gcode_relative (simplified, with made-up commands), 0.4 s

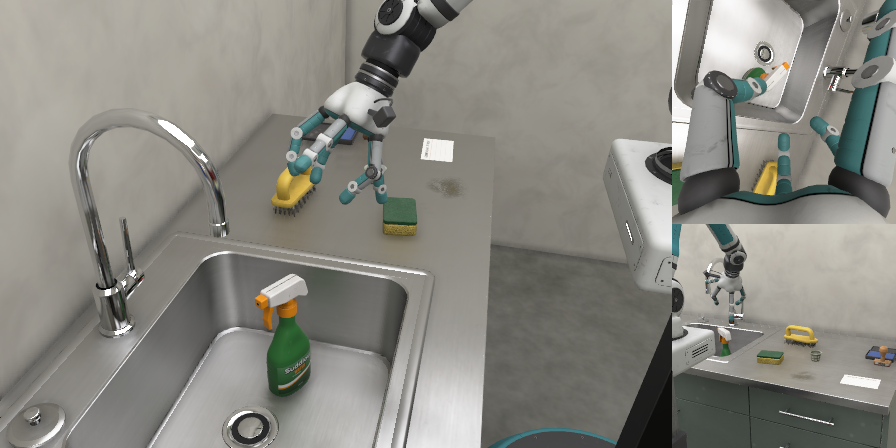R 594 140 209, 35 45 -82, 86 -50 10, 73, tips 0 -45 147, 113 -36 129, 26 36 147, -26 36 146, -112 -36 130. Camera 396 866 607, 20 -82 -53, -97 -25 1

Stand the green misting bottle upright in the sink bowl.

M2
